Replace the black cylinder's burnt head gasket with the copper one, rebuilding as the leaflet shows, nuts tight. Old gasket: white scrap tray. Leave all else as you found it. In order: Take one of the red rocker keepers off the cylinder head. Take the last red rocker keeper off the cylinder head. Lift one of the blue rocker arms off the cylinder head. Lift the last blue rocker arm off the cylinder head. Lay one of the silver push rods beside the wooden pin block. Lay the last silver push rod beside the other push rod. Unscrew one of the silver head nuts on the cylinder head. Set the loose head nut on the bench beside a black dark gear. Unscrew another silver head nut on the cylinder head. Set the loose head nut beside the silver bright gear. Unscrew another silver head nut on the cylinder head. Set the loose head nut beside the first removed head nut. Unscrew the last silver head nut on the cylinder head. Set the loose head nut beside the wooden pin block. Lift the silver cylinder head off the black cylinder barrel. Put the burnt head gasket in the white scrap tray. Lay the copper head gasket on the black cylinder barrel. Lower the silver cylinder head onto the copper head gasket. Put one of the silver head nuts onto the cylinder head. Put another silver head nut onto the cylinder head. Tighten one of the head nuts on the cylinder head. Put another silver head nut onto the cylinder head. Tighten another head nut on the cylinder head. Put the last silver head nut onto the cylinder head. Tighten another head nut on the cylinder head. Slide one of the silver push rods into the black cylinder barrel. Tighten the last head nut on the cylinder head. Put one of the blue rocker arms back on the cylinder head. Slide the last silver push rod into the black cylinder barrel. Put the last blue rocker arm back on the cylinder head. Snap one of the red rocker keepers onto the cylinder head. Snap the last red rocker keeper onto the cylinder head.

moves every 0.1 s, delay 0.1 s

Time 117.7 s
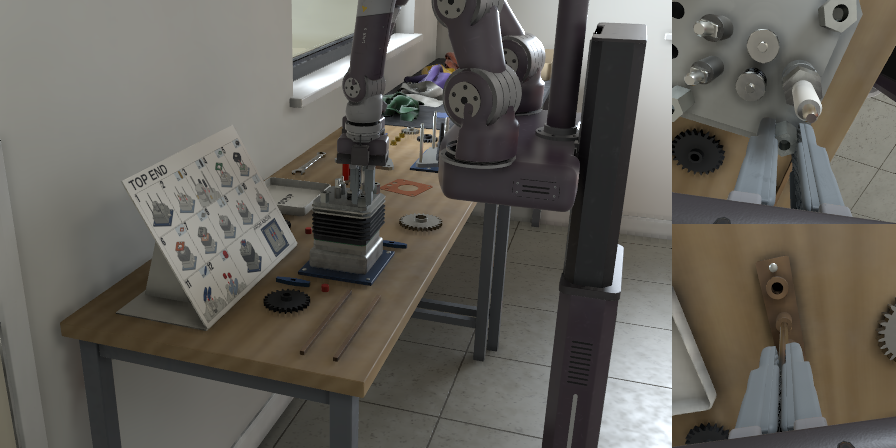C522 R518649720500600500593500464006e542529702 L513635621500600500600500492016e529511607

L501501500499447500500
R501500499 L501501500500467500500
L501501500500488500500
hold
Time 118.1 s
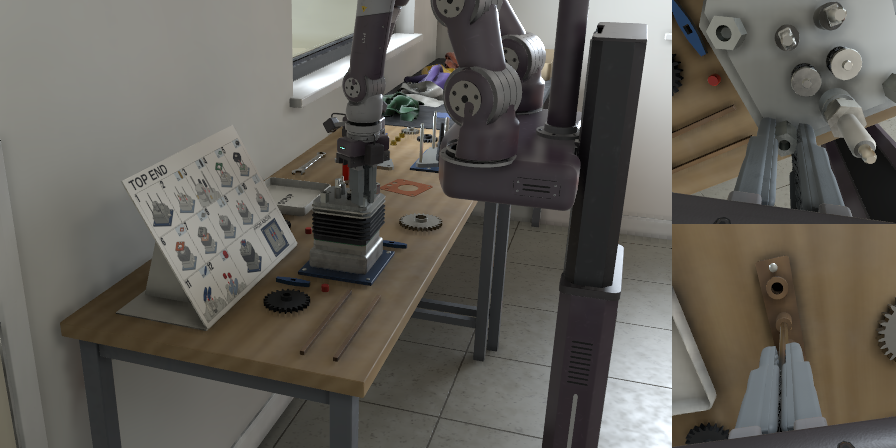C522 R518649720500600500593500464006e542529702 L513635621500600500581500559016e528511608

hold
R501507500 L501501500500505500510
R501515500 L501501500500512500509
R500515499 L501501500500529500500
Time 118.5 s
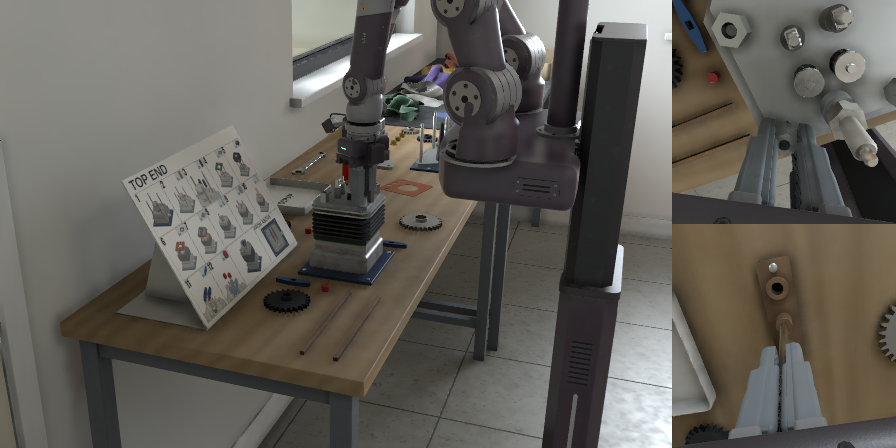C522 R518650720500600500593500464006e542530703 L513635621500600500581500558016e528511608

R500510499 L500499500500547500500
R501505499 L500499499500556500500
L501499499501557500500
L501499499501556499500
